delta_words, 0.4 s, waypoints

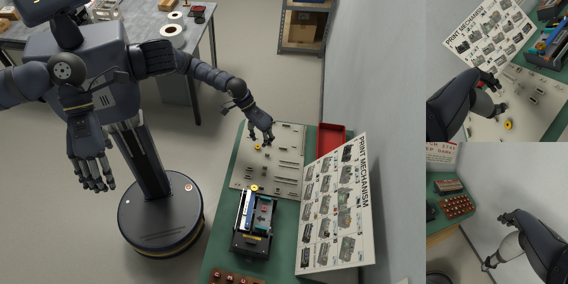R -284 544 374, 0 100 0, 22 0 -98, 96, tips 15 -12 123, 21 106 124, 4 106 125, -13 107 122, -28 104 102. L 111 880 686, 4 99 -12, -77 11 63, 32, tips 15 -23 125, 23 -71 126, 6 -71 125, -10 -40 66, -21 -39 59. Base. Camera 1020, -6 79 62, 100 8 0

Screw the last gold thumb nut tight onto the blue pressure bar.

R right 0t500500500 L right 3 down 6 away 61 tipaway 5 ccw 9 tipleft 1 open 1t500500500i500500500r500500500l500500500 B500500500
